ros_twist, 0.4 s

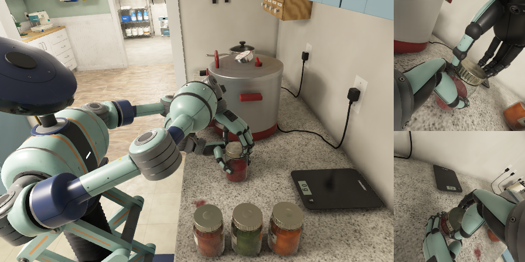R 580 76 1025, 1 0 -100, 77 -64 1, 67, tips 14 7 124, 22 88 125, 5 89 125, -13 82 122. L 585 62 954, 57 -71 -41, -78 -62 0, 63, tips 16 -9 124, 21 -86 125, 5 -88 125, -12 -90 121. Camera 502 -597 1513, -6 85 -53, 100 2 -8

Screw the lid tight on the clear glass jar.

right_twist: {linear: {x: -0.006, y: -0.003, z: -0.005}, angular: {x: -0.01, y: 0.00, z: 1.63}}
right_gripper: {position: 0.086}
right_thumb: {thumb_x: 0.001, thumb_y: -0.029, thumb_z: -0.002}
right_index: {index_x: -0.002, index_y: 0.023, index_z: 0.000}
right_middle: {middle_x: 0.000, middle_y: 0.023, middle_z: 0.000}
right_ring: {ring_x: 0.000, ring_y: 0.031, ring_z: 0.000}
left_twist: {linear: {x: 0.000, y: 0.000, z: 0.000}, angular: {x: 0.00, y: 0.00, z: 0.00}}
left_gripper: {position: 0.049}
left_thumb: {thumb_x: 0.000, thumb_y: 0.000, thumb_z: 0.000}
left_index: {index_x: 0.000, index_y: 0.000, index_z: 0.000}
left_middle: {middle_x: 0.000, middle_y: 0.000, middle_z: 0.000}
left_ring: {ring_x: 0.000, ring_y: 0.000, ring_z: 0.000}
